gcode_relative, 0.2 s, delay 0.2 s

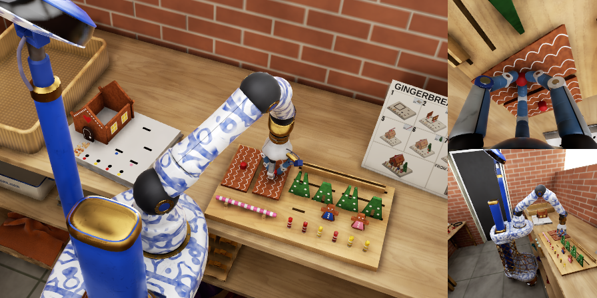R 481 -189 852, 0 1 -100, -50 86 1, 15, tips 0 -17 146, 12 7 146, -13 8 147. Base. Camera -738 -435 2216, 66 22 -72, 35 -94 3

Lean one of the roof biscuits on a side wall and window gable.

G91 G1 X0.0 Y-0.4 Z24.1 A0.0 B0.0 C0.0 S0.4
M100 (thumb) 0.0 1.4 -0.6
M100 (index) -1.4 -0.5 -1.1
M100 (middle) 1.4 -2.4 -0.9
